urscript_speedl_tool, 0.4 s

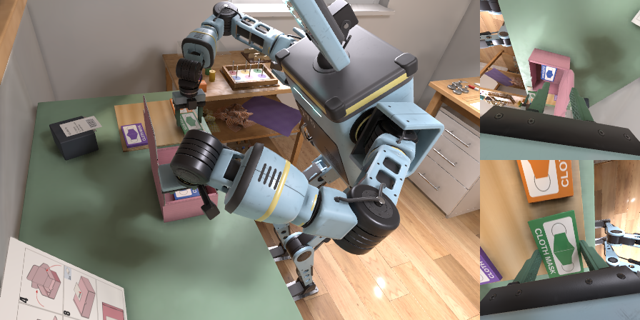R -120 718 1040, 1 100 0, 92 -1 39, 73. L -72 532 514, -18 85 49, -94 0 -35, 40. Base. Camera 760, 7 65 76, 99 -10 0

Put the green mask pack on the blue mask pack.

speedl(in_tool([0.000, 0.000, -0.018, 0.00, 0.00, 0.00]), a=5) # right
rq_move(109) # right
speedl(in_tool([0.000, 0.000, 0.000, 0.00, 0.00, 0.00]), a=5) # left
rq_move(163) # left
set_base([0.000, 0.000, 0.000])
